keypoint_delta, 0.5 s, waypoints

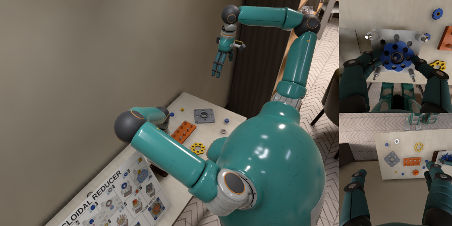R 228 692 1036, 0 100 0, -58 0 -82, 126, tips 0 -75 146, 12 74 147, -12 74 147. L -55 982 778, -1 100 -1, 58 1 82, 64, tips 0 44 146, 12 -38 147, -12 -37 147. Base. Camera 1082, -2 69 73, 100 2 0

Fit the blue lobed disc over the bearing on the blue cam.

R500500500 L500491499491499488508499513t500495500i500503500m500502500 B500500500
